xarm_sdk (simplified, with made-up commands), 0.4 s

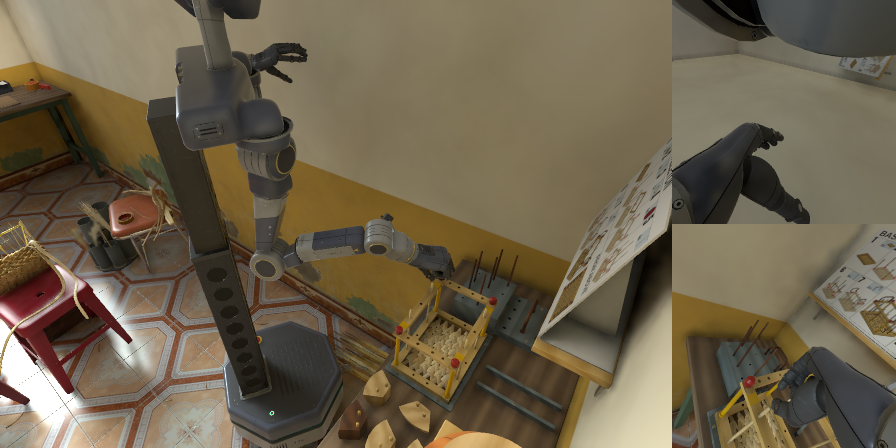R 455 -378 224, 28 -3 -96, 92 -27 28, 4, tips 15 30 125, 16 58 125, 6 41 95, -10 40 66, -21 39 59. L 278 317 601, 90 -2 -45, -35 58 -73, 96, tips 15 12 123, 21 -106 124, 4 -106 125, -13 -107 122, -28 -104 102. Base. Camera -6 -992 980, 23 76 -62, 95 -32 -5
right.set_servo_cartesian([454.7, -378.3, 224.0, 163.6, -2.7, 74.1])
right.set_gripper_position(38)
right.move_thumb(14.5, 30.1, 124.6)
right.move_index(16.1, 57.8, 125.3)
right.move_middle(5.6, 40.9, 94.6)
right.move_ring(-9.8, 40.0, 65.8)
right.move_little(-21.0, 39.1, 59.4)
left.set_servo_cartesian([278.1, 316.7, 601.1, -121.3, 31.1, -108.8])
left.set_gripper_position(850)
left.move_thumb(15.0, 12.0, 123.1)
left.move_index(21.1, -105.7, 124.2)
left.move_middle(4.0, -106.2, 125.3)
left.move_ring(-12.5, -106.9, 121.5)
left.move_little(-28.1, -104.4, 102.2)
base.move(0.0, 0.0, 0.0)

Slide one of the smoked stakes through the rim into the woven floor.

right.set_servo_cartesian([526.1, -385.8, 222.5, 163.6, -2.5, 74.4])
right.set_gripper_position(40)
right.move_thumb(14.4, 30.0, 124.6)
right.move_index(16.0, 57.9, 125.3)
right.move_middle(5.5, 40.9, 101.1)
right.move_ring(-9.9, 40.1, 65.5)
right.move_little(-21.4, 39.2, 59.1)
left.set_servo_cartesian([280.5, 318.1, 600.3, -121.3, 31.0, -108.8])
base.move(0.0, -0.1, 0.0)
